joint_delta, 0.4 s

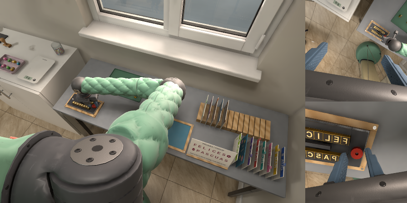R joints 52 17 -93 94 51 -79 75, 593 114 807, 0 0 -100, 11 -99 0, 35. L joints 114 69 -100 112 102 -98 44, 678 425 1416, 0 0 -100, 0 -100 0, 110. Torso joints 914. Base. Camera 46 -337 1783, 51 7 -85, 7 -100 -4

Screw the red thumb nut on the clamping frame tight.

R572491410501552561046500 L500500500501500500501500 B500500500
